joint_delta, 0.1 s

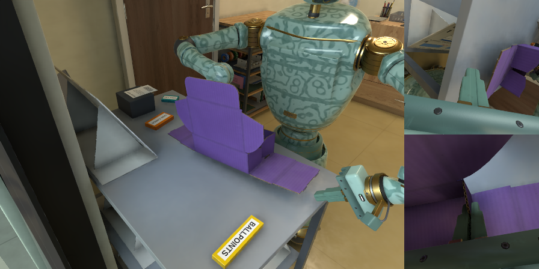R joints 98 36 -90 110 74 -86 107, 611 -107 42, 57 12 -81, 1 -99 -14, 2. L joints 84 52 -70 65 155 -96 34, 606 291 35, 0 -75 -66, 1 -66 75, 0. Torso joints 189. Base. Camera 1159 381 534, -62 -55 -55, -66 75 0

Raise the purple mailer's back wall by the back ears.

R498501500500496502501498 L500494501500498503500500 B500500500
